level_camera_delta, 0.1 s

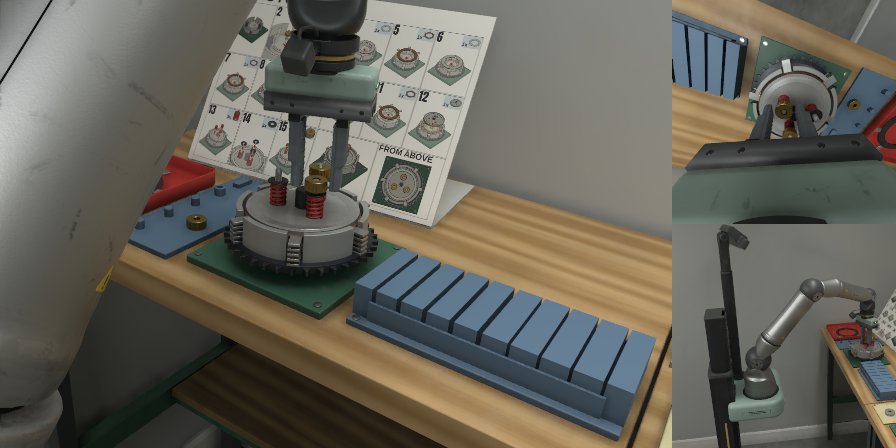R -2 262 672, 0 100 0, -98 0 18, 32. Camera 372, 3 43 90, 100 -7 0

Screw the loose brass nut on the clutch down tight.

R500500500500501500468
